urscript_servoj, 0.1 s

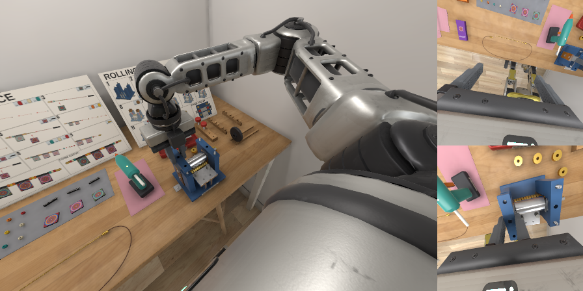R joints 100 41 -99 117 -85 84 76, 377 -133 143, 0 0 -100, -1 -100 0, 21. L joints 137 51 -102 111 -54 103 -119, 342 207 352, 0 0 -100, 0 -100 0, 110. Torso joints 387. Base. Head -40 46. Camera 102 -52 461, 53 -45 -72, -64 -77 0
servoj([1.7496, 0.7239, -1.7364, 2.0504, -1.4769, 1.4677, 1.3182]) # right
rq_move(206) # right
servoj([2.3879, 0.8912, -1.7840, 1.9326, -0.9427, 1.7929, -2.0827]) # left
rq_move(0) # left
set_torso([0.387])
set_base([0.000, 0.000, 0.0000])
set_head([-0.6990, 0.8038])

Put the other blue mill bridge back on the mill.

servoj([1.7406, 0.7234, -1.7420, 2.0516, -1.4884, 1.4602, 1.3205]) # right
rq_move(254) # right
set_base([0.000, 0.000, 0.0002])
